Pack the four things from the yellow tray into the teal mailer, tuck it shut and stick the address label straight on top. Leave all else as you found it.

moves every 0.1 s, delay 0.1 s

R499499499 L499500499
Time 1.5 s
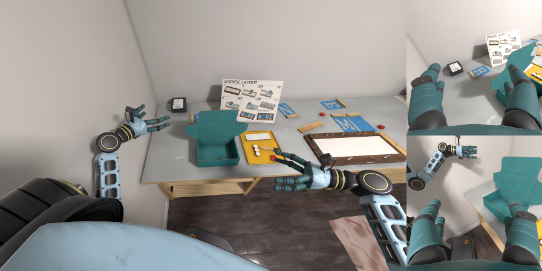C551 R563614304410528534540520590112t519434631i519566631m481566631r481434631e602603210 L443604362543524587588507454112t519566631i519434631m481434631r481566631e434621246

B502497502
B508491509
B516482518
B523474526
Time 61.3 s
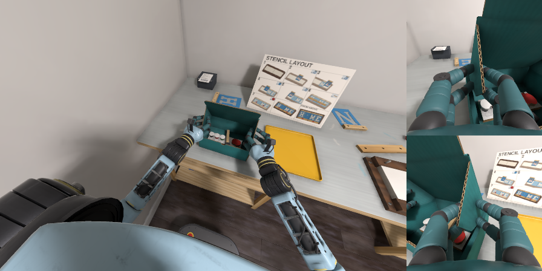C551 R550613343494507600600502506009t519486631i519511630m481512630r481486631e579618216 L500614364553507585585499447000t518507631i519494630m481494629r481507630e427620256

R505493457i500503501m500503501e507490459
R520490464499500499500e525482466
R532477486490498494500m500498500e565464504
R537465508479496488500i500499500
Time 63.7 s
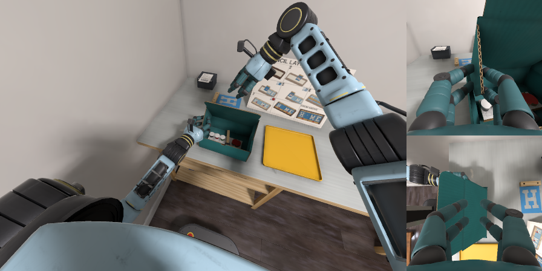C551 R524572362454588513533503595020t519482631i519518631m481518631r481482631e568550285 L500614364553507585585499447000t518507631i519494630m481494630r481507630e427620255

R498502502502501499500 Lr500468477
hold
hold
hold
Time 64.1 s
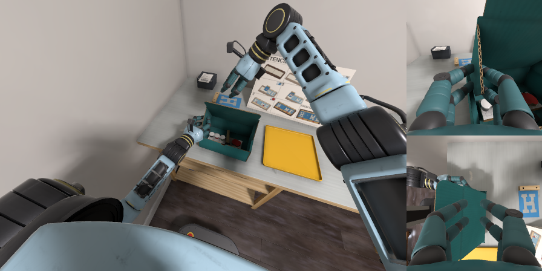C551 R520573364456588514532500595020t519482631i519518631m481518631r481482631e564548286 L500614364553507584585499447000t518507631i519494630m481494630r481506630e427620256

hold
R500500499
R495500498500501500500t500488500i500512500m500512500r500488500
R487500496501503500500t500476500i500524500m500524500r500476500
R482501492501504500500t500476500i500524500m500524500r500475500
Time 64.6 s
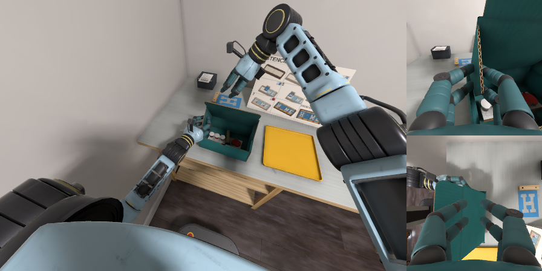C551 R520573364456588515532500595024t519479631i519520631m481520631r481481631e564549286 L500614364553507584585499447000t518507631i519494630m481494630r481506630e427620255

R483504486500504500500i500517500m500517500e512512498
R487507482
R491511480499501501500
R493513481498500501500
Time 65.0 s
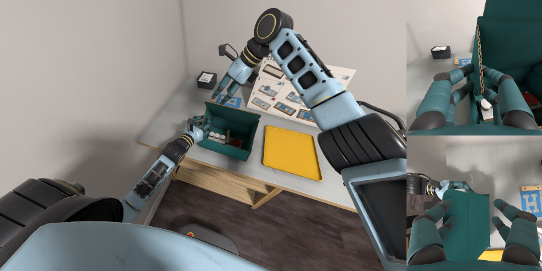C551 R514574360457589518537499593070t519456631i519542631m481542631r481457631e567552285 L500614364553507584585499447000t518507631i519494630m481494630r481506630e427620256

R494516482498500502500
R495520485497500501500
R496522488497500501500r500494501 L500498500i500527483r500468476
R498525492497499501500r500493501
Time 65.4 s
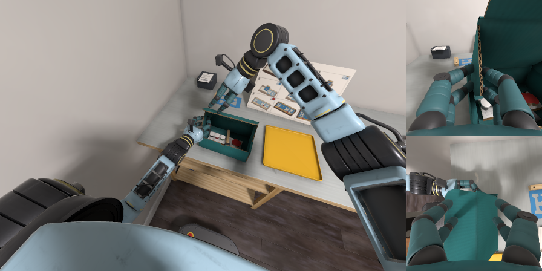C551 R512579354456588516537502593071t519456631i519543631m481543631r481460631e572559284 L500614364553506584585499447000t518507630i519494630m481494630r481506630e427620255

R499526495497499501500r500492501
R500526498497499501500r500492500
R501525501498500501500r500492500
R502524503498500501500
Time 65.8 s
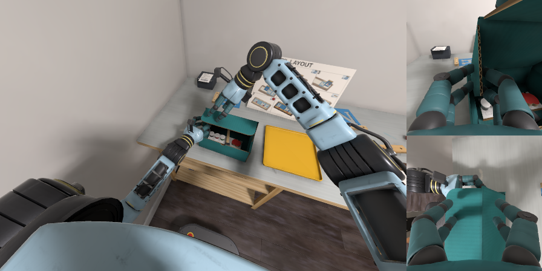C551 R511588353454588512537506593071t519456631i519543631m481543631r481456632e573564283 L500614364553506584585499447000t518507630i519494630m481494630r481506630e427620255

R503522506498500501500
R503519507498500501500r500499500
R504517508r500501500
R503513506r500503500
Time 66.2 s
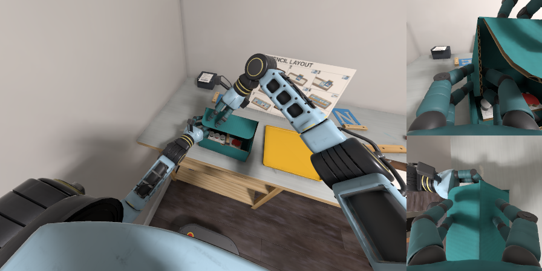C551 R512596355453588509536510593071t519456631i519543631m481544631r481450631e571566283 L500614364553506585585499447000t518507630i519494630m481494630r481506630e427620255

R502508503500500500500r500504500
Rr500506500
R501502500m500499500r500506500
Rr500507500
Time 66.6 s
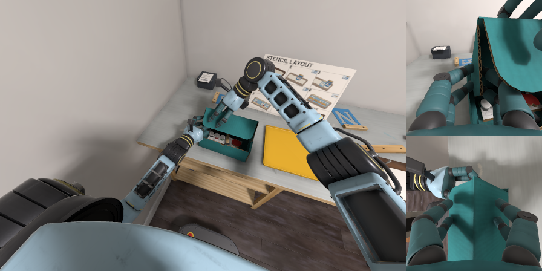C551 R512598356453588508536511592071t519456631i519543631m481545631r481451631e569567284 L500614364553506585585499447000t518507630i519494630m481494630r481506630e427620255

Rm500498500
Rr500507501
Rt500502500i500499500m500499500r500505501 Lt500480488i500524485m500525485r500471479
Rt500503500i500496500m500494501r500508501 Lt500490495i500512494m500512494r500485492
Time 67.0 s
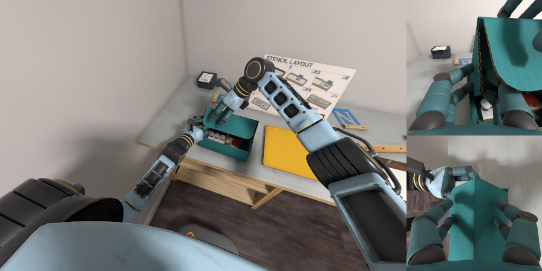C551 R512599356453588508536511592071t519456631i519543631m481545631r481453630e569567284 L500614364553507585585499447000t518507630i519494630m481494630r481506630e427620255

Rt500506500i500491500m500490501r500512501 L500498499t500501500i500499500m500499500r500501500
R500501498 Lt500503500i500497500m500497500r500503500
Rt500499500i500502500m500497500r500504500 L500497499t500504500i500496500m500496500r500504500
Rr500504500 L497495490t500509500i500491500m500491500r500509500
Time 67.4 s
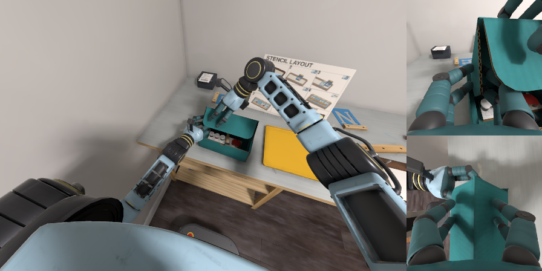C551 R512598356453588508536511593060t519461631i519537631m481545631r481455631e569567284 L500614364553507584585499447001t518509631i519492630m481491630r481509631e427620256

Rm500496500 L492494477t500510500i500491500m500491500r500509500
Rm500495500r500506500 L484493465500501500500t500509500i500493501m500494501r500507500
Rm500494500r500508500 L477493460500503500500t500506500
R501502499m500493500r500510501 L469493468500508500500
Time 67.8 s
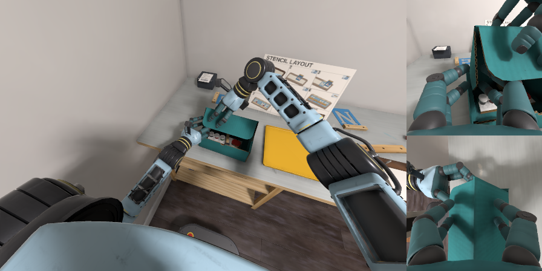C551 R512598356453588508536511592067t519458631i519542631m481546631r481452630e569567284 L497612358553507584585499447019t518519631i519484630m481483630r481517631e424619249

Rr500511501 L463492481500514500500m500499500
Rm500492500r500511501 L470493492500513500500t501499500
Rm500491500r500511500 L484496498500508500500t500497500
Rm500490500r500511500 Lt500496500
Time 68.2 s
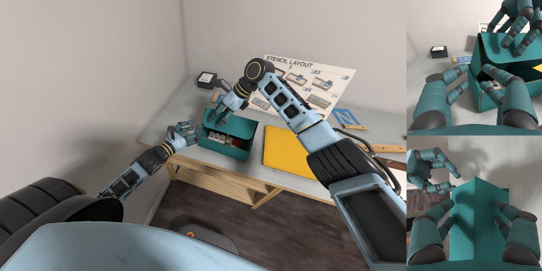C551 R512599356453588508536511592068t519458631i519542631m481546631r481455631e570567284 L486610349564507577577499436023t518522631i519483631m481482631r481518631e401607248

Rr500511500
Rm500490501r500511500 L500499499
Rm500490501r500511500
Rm500489501r500511500
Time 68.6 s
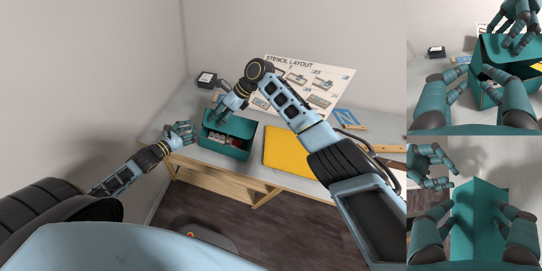C551 R512599356453588508536511593068t519458631i519542631m481545631r481456631e570567284 L484609349566507575575499434019t518518631i519483631m481482631r481518631e398605250

R501502499502500500500t500509500i500491500m500496501r500503500
R501504498507500498500t500504500i500494500m500492500r500507500
R501507497511500496500t500504500i500492500m500490500r500510500
R501508497514500494500r500510500e519508492
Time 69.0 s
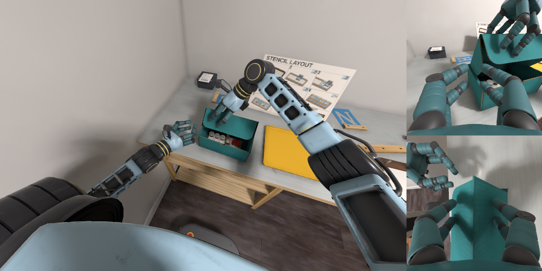C551 R512599356454588513537505593057t519463631i519537631m481543631r481457631e573569282 L484609349566507575575499434019t518518631i519483631m481482631r481518631e398605250

R501509496514500494500
R500510495515500494500
R500512494515500494500
R499513493515500494500
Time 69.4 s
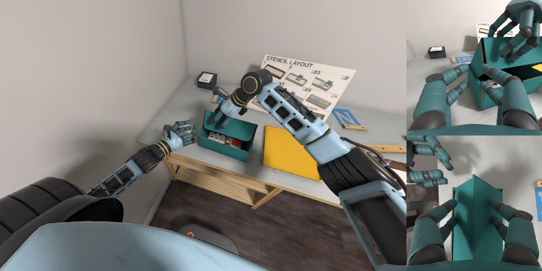C551 R512602355460588527537488592054t519463631i519533632m481539631r481461631e578572280 L484609349566507575575499434019t518518631i519483631m481482631r481518631e398605250

R499514492515500494500
R498515491515500494500
R497516491515500494500
R498517491515500494500
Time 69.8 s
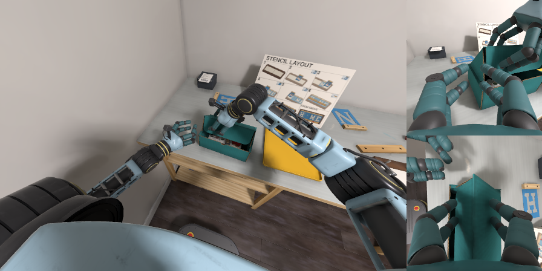C551 R511607353468583545535466587054t519463631i519533632m481538631r481462631e584577276 L484609349566507575575499434019t518518631i519483631m481482631r481518631e398605250

R498516493513500495500
R499510495509500497500
hold
hold
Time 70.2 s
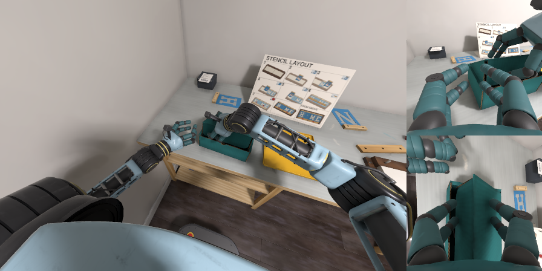C551 R510612351472578556533453582054t519463631i519533632m481539631r481463631e586580273 L484609349566507575575499434019t518518631i519483631m481482631r481518631e398605250

R501501500
hold
hold
hold
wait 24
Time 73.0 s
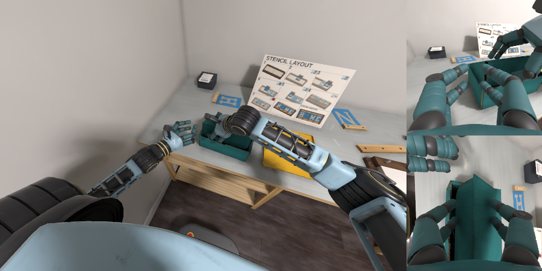C551 R510612351472577557533452581054t519463631i519533632m481539631r481463631e586580273 L484609349566507575575499434019t518518631i519483631m481482631r481518631e398605250

hold
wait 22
R501500499493500503500 L495498510503491507500t500503500i500496500m500497500r500503500e518514493
R501500498487500505500i500502500m500497500r500502500 L489497520506481515500e540527486
R500500497483500507500t500498500i500505500m500499500r500499500 L486496528508474521500i500497500e558534485
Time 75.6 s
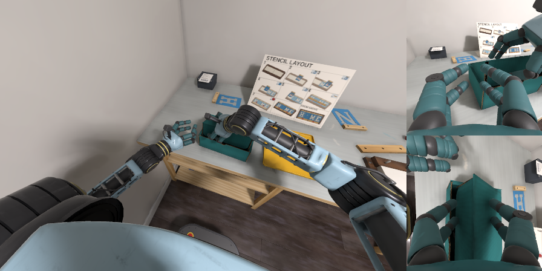C551 R511612351471579554534456583054t519463631i519533632m481539631r481462631e585580274 L483609351561509579579504439022t518519631i519481631m481481631r481519631e404609248

R500500497481500507500t500497500i500506500m500499500r500499500 L485496530508472523500e566533490
R500501497481500508500m500499500 L485496531508473524500e569528497
R499502497481500508500 L485496532507473525500e569522504
R499505496481500508500 L485496533507474526500
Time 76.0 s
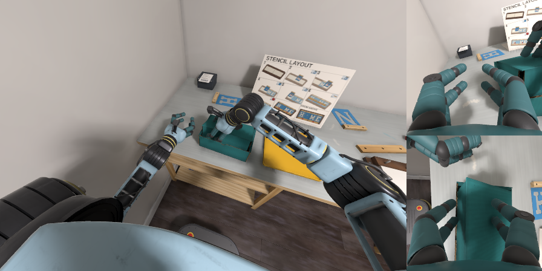C551 R510612350465586537536476590061t519461631i519538632m481541631r481461631e583578276 L477609362533512594589530465026t518521631i519479631m481479631r481521631e421618246

R499508497481500508500 L486496535506476527500
R499512497482500508500m500496501 L487495536504478529500
R500514498484500507500m500495501 L489495538501481531500
R500510498m500494501 L491494540497485533500
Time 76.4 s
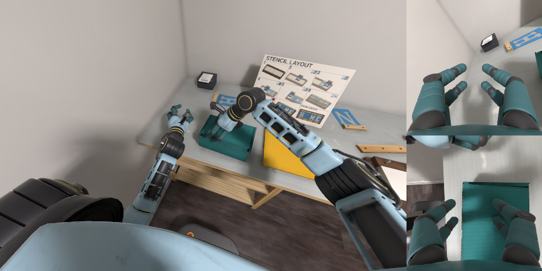C551 R510615349456588517537500593062t519460631i519539631m481543631r481461631e578578278 L471608375500510599580560494026t518521631i519479631m481479631r481521631e441622252

R499505498495500502500m500494500 L493494540492490533500
Rm500493500 L497494538486497532500
R500502498 L501495536481504529500e493488554
R503484497499500500500m500491500 L504495534478510526500e488485554
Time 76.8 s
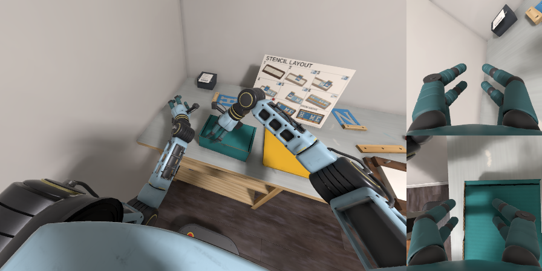C551 R510616349453588510537509593062t519460631i519539631m481543631r481461631e575578279 L468606389481514597550587497026t518521631i519479631m481479631r481521631e448621269

R509465496500500499500 L504496534477515524500
R525460493503500497500m500498500 L502499535480520522500
R542468489505500495500m500503500e533487490 L498503537484525520500
R554480487507500494500m500504500e541492482 L492509536491529514500
